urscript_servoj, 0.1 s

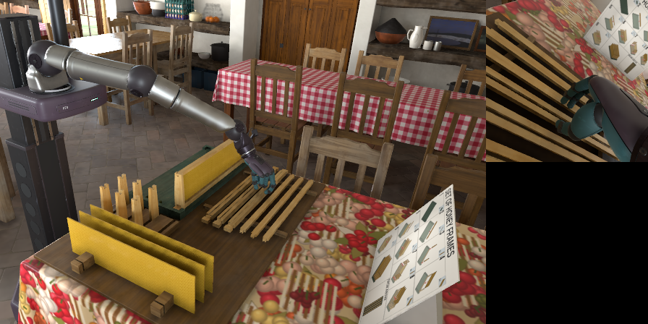R joints -13 96 42 32 93 -36 -116, 757 284 824, 0 0 -100, 100 0 0, 30, tips 15 25 125, 24 69 126, 6 69 125, -10 40 66, -21 39 59. Torso joints 823. Base. Camera 1234 -802 1526, -41 79 -45, 87 48 5
servoj([-0.2353, 1.6723, 0.7283, 0.5661, 1.6203, -0.6352, -2.0325])
rq_move(176)
set_thumb([0.015, 0.025, 0.125])
set_index([0.024, 0.069, 0.126])
set_middle([0.006, 0.069, 0.125])
set_ring([-0.010, 0.040, 0.066])
set_little([-0.021, 0.039, 0.059])
set_torso([0.823])
set_base([0.000, 0.000, 0.0000])

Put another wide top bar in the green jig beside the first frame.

servoj([-0.2361, 1.6743, 0.7280, 0.5659, 1.6198, -0.6350, -2.0318])
rq_move(177)
set_index([0.023, 0.069, 0.126])
set_base([0.000, 0.000, 0.0001])
